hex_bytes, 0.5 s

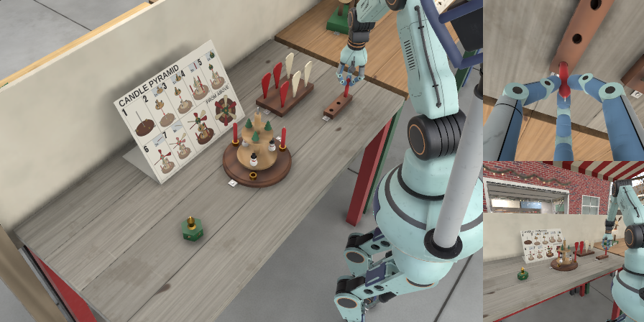R 378 1056 1345, 0 100 0, -73 0 68, 10, tips 0 -12 147, 12 7 147, -11 7 147. Base. Camera 1149, -1 74 67, 100 1 0

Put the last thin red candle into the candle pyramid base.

80980171B800800800E558008BF78072177873F8DC779739800800800
